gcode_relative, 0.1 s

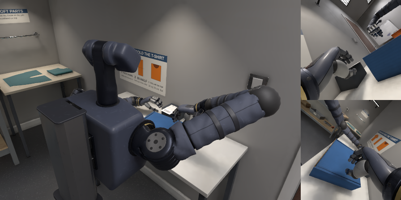R 452 -37 982, -1 32 -95, -3 95 32, 25, tips 15 27 124, 21 67 125, 4 66 125, -13 68 122, -27 69 109. L 614 232 901, 18 -89 -42, -9 42 -91, 26, tips 15 -27 124, 21 -68 125, 4 -68 125, -12 -68 122, -27 -71 109. Base. Camera -316 -515 1549, 67 59 -44, 67 -75 1

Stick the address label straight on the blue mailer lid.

T2 G91 G1 X0.1 Y-0.4 Z-0.5 A0.0 B0.0 C0.0 S26.3
